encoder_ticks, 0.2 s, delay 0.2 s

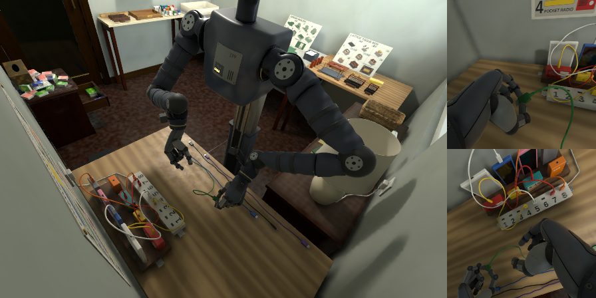R joints 32 13 -60 117 28 -92 135, 396 99 233, -7 80 -60, 56 -47 -68, 15, tips 15 26 124, 15 68 126, 6 44 74, -10 40 66, -21 39 59. L joints 32 71 -98 129 -33 -65 151, 373 254 139, 40 -38 -83, -82 -55 -15, 5, tips 18 -32 106, 18 -60 108, 6 -45 63, -10 -42 56, -22 -42 51. Torso joints 885. Base. Camera 708 497 856, -56 -42 -72, -69 71 12
2414,2197,1363,3383,2370,996,3580,15,15,26,124,15,68,126,6,44,74,-10,40,66,-21,39,59,2417,2861,934,3515,1671,1311,3768,5,18,-32,106,18,-60,108,6,-45,63,-10,-42,56,-22,-42,51,885,0,0,2048

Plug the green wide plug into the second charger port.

2414,2166,1346,3350,2348,1005,3585,14,15,26,124,15,67,126,6,44,74,-10,40,66,-21,39,59,2408,2661,982,3488,1705,1130,3801,0,18,-38,104,19,-54,105,6,-45,63,-11,-42,56,-21,-41,52,886,0,0,2048
